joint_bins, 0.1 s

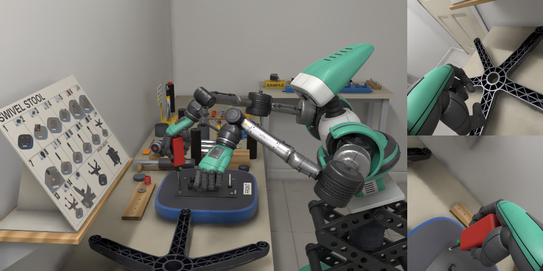R joints 121 -3 -78 54 67 -79 43, 678 117 227, -1 -1 -100, 97 26 -1, 33, tips 1 23 122, 23 68 125, 6 75 126, -15 73 122, -28 68 109. L joints 124 76 -80 110 62 -107 85, 545 415 232, 7 -2 -100, -50 -86 -2, 11, tips 18 -29 106, 17 -65 108, 7 -43 74, -10 -40 66, -21 -39 59. Torso joints 93. Base. Camera 433 1518 777, 10 -94 -32, -99 -10 -2

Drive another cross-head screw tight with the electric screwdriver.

127 128 128 129 127 129 129 50 128 128 128 128 128 128 128 128 128 128 128 128 128 128 128 128 128 128 128 128 128 128 28 128 128 128 128 128 128 128 128 128 128 128 128 128 128 128 128 128 128 128
